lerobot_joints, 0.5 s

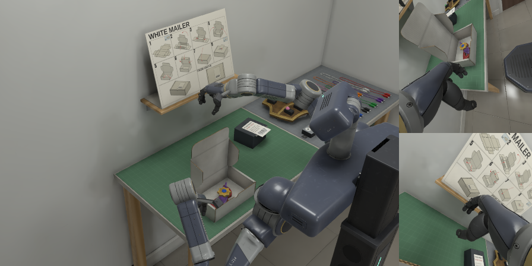R joints 16 106 -69 81 53 -87 60, 607 -26 1086, 32 0 -95, 95 0 32, 52, tips 15 13 125, 24 80 126, 6 80 126, -10 40 66, -22 39 60. L joints 87 64 -60 118 98 -101 -31, 329 287 890, -5 8 -100, -50 86 9, 74, tips 15 -2 124, 24 -91 125, 7 -91 125, -10 -41 66, -22 -39 60. Torso joints 441. Base. Camera -387 950 1952, 59 -56 -58, -68 -73 1
{"right_j1.pos": 16.5, "right_j2.pos": 105.9, "right_j3.pos": -69.0, "right_j4.pos": 80.8, "right_j5.pos": 52.7, "right_j6.pos": -87.3, "right_j7.pos": 60.1, "right_grip.pos": 54, "right_thumb_x.pos": 15.0, "right_thumb_y.pos": 13.4, "right_thumb_z.pos": 124.8, "right_index_x.pos": 23.8, "right_index_y.pos": 80.3, "right_index_z.pos": 125.6, "right_middle_x.pos": 6.2, "right_middle_y.pos": 80.0, "right_middle_z.pos": 125.6, "right_ring_x.pos": -9.9, "right_ring_y.pos": 40.5, "right_ring_z.pos": 65.7, "right_little_x.pos": -21.6, "right_little_y.pos": 38.9, "right_little_z.pos": 59.8, "left_j1.pos": 87.1, "left_j2.pos": 64.5, "left_j3.pos": -60.0, "left_j4.pos": 118.3, "left_j5.pos": 98.1, "left_j6.pos": -100.7, "left_j7.pos": -31.4, "left_grip.pos": 77, "left_thumb_x.pos": 15.2, "left_thumb_y.pos": -2.3, "left_thumb_z.pos": 123.9, "left_index_x.pos": 23.8, "left_index_y.pos": -90.9, "left_index_z.pos": 125.1, "left_middle_x.pos": 6.6, "left_middle_y.pos": -90.9, "left_middle_z.pos": 124.7, "left_ring_x.pos": -9.5, "left_ring_y.pos": -40.6, "left_ring_z.pos": 65.6, "left_little_x.pos": -21.6, "left_little_y.pos": -38.8, "left_little_z.pos": 59.7, "t1.pos": 441.3, "forward.pos": 0.0, "left.pos": 0.0, "turn_left.pos": 0.0}

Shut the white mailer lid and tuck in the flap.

{"right_j1.pos": 16.6, "right_j2.pos": 105.6, "right_j3.pos": -69.1, "right_j4.pos": 80.3, "right_j5.pos": 52.7, "right_j6.pos": -86.9, "right_j7.pos": 59.8, "right_grip.pos": 54, "right_thumb_x.pos": 14.9, "right_thumb_y.pos": 13.6, "right_thumb_z.pos": 124.8, "right_index_x.pos": 23.7, "right_index_y.pos": 80.1, "right_index_z.pos": 125.6, "right_middle_x.pos": 6.2, "right_middle_y.pos": 80.0, "right_middle_z.pos": 125.5, "right_ring_x.pos": -9.9, "right_ring_y.pos": 40.5, "right_ring_z.pos": 65.1, "right_little_x.pos": -21.3, "right_little_y.pos": 38.8, "right_little_z.pos": 59.9, "left_j1.pos": 86.4, "left_j2.pos": 64.6, "left_j3.pos": -60.2, "left_j4.pos": 117.9, "left_j5.pos": 97.8, "left_j6.pos": -100.4, "left_j7.pos": -31.1, "left_grip.pos": 77, "left_thumb_x.pos": 15.2, "left_thumb_y.pos": -2.6, "left_thumb_z.pos": 123.9, "left_index_x.pos": 24.0, "left_index_y.pos": -90.9, "left_index_z.pos": 124.9, "left_middle_x.pos": 6.6, "left_middle_y.pos": -91.0, "left_middle_z.pos": 124.7, "left_ring_x.pos": -9.5, "left_ring_y.pos": -40.7, "left_ring_z.pos": 65.1, "left_little_x.pos": -21.1, "left_little_y.pos": -39.2, "left_little_z.pos": 59.5, "t1.pos": 441.3, "forward.pos": -82.7, "left.pos": 98.2, "turn_left.pos": -0.1}
